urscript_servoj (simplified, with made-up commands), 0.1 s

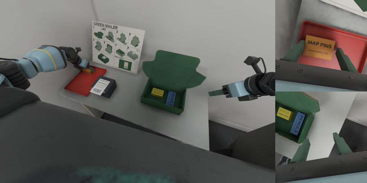R joints 132 62 -117 120 81 -56 31, 492 -259 202, 38 21 -90, 50 -87 1, 60. L joints 89 56 -87 52 92 -50 -6, 609 558 28, 37 -1 -93, -2 -100 0, 80. Torso joints 458. Base. Head 16 55. Camera 150 20 564, 55 16 -82, 28 -96 0
right: servoj([2.2990, 1.0856, -2.0467, 2.1018, 1.4154, -0.9701, 0.5348])
right: rq_move(116)
left: servoj([1.5458, 0.9696, -1.5117, 0.9047, 1.6002, -0.8654, -0.1133])
left: rq_move(69)
set_torso([0.458])
set_base([0.000, 0.000, 0.0000])
set_head([0.2801, 0.9589])

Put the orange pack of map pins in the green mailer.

left: servoj([1.5330, 0.9613, -1.5091, 0.8967, 1.6019, -0.8558, -0.1156])
left: rq_move(70)
set_base([0.000, 0.000, 0.0002])
